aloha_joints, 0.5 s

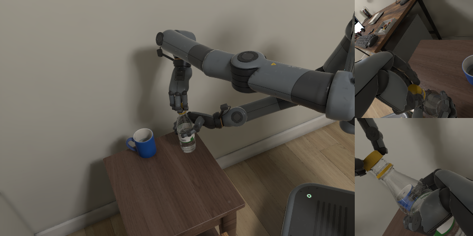R joints 15 8 -28 66 -125 -8 -136, 642 52 112, 51 84 -18, 86 -52 0, 29, tips 17 22 122, 25 68 124, 6 68 124, -15 75 121. L joints 89 6 -74 22 -119 111 -51, 639 36 231, 1 -1 -100, 18 -98 1, 20, tips 17 -29 123, 25 -62 124, 6 -70 125, -14 -61 121. Torso joints 515. Camera 204 855 987, 36 -66 -66, -92 -38 -13
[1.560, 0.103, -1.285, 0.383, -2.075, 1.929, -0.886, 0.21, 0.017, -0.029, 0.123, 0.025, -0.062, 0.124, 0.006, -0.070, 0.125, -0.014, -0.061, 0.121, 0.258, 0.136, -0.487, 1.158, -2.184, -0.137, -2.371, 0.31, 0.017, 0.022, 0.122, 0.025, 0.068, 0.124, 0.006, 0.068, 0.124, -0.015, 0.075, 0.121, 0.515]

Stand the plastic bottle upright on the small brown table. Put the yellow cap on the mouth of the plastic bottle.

[1.556, 0.072, -1.289, 0.326, -2.079, 1.902, -0.984, 0.05, 0.019, -0.048, 0.117, 0.024, -0.053, 0.121, 0.006, -0.059, 0.121, -0.014, -0.061, 0.121, 0.259, 0.136, -0.487, 1.157, -2.184, -0.138, -2.370, 0.14, 0.019, 0.046, 0.116, 0.024, 0.054, 0.120, 0.006, 0.061, 0.121, -0.015, 0.071, 0.120, 0.515]
